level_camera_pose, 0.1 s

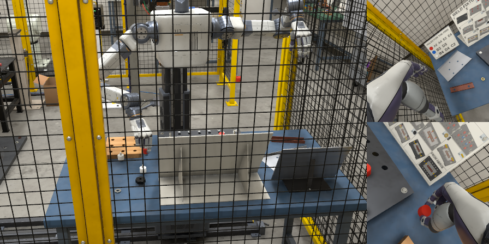R -164 839 1543, 1 100 0, 50 0 -87, 11, tips 15 28 124, 16 64 125, 7 44 67, -10 40 59, -21 40 54. L 527 482 1839, 0 100 0, -16 0 99, 96, tips 15 12 123, 21 -106 124, 4 -106 125, -13 -107 122, -28 -104 102. Base. Camera 910, 0 42 91, 100 0 0
R459710636501600500550500413011t500500500i500500500m500500500r500500500l500500500 L632621710500600500484500599096t500500500i500500500m500500500r500500500l500500500 B500500500

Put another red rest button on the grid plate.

R468706636500600500550500413000t502522492i503479492m500500498r500501498l500501499
